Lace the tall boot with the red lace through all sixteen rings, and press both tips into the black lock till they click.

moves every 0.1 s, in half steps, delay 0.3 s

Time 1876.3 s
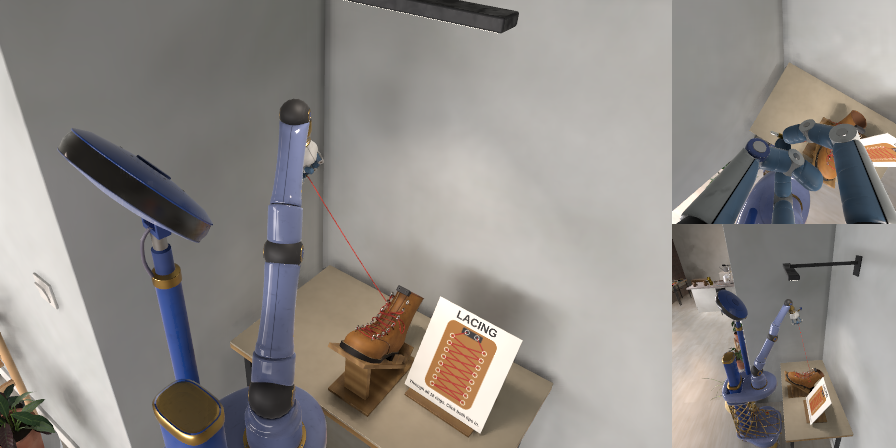C536 R481693580505590544579524443014t500528599i508503633m492503633e472705507

R499470502e495442472
R499484502e495462472
Re499490488
Re501502498
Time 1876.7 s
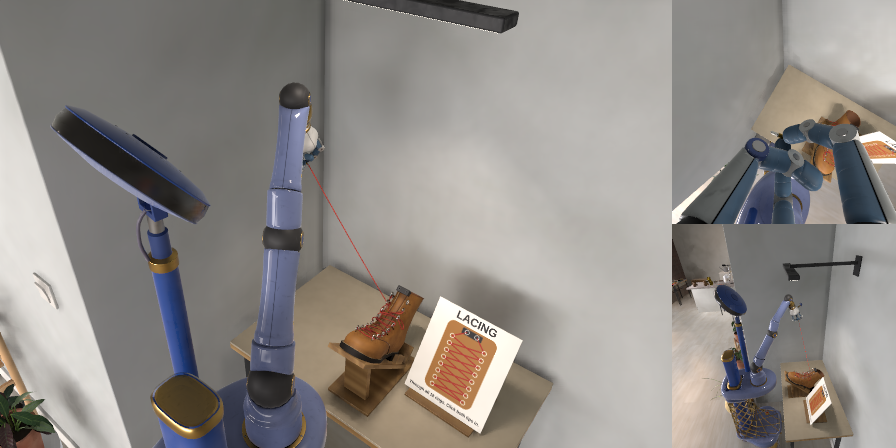C536 R481685580505590543579523443013t500527599i508503633m492503633e472694505

R500500500e501502498
Re500502500
hold
hold
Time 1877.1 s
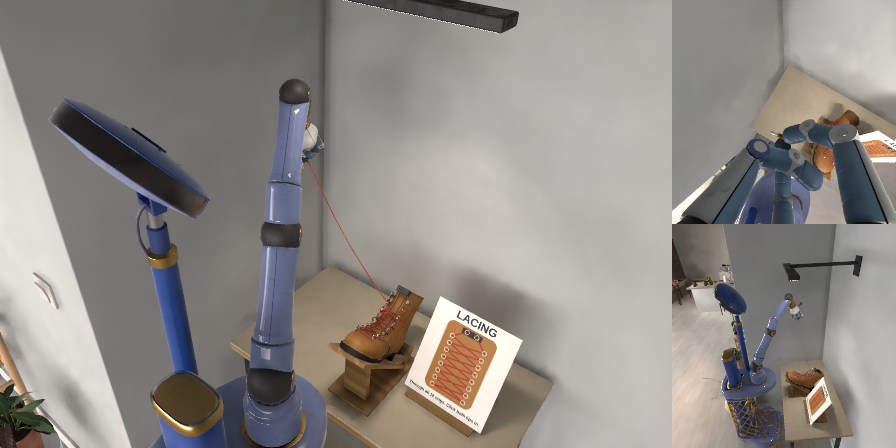C536 R481684580505590543579523443014t500528599i508503633m492503633e472692503

hold
hold
hold
hold
R497486503512500499500
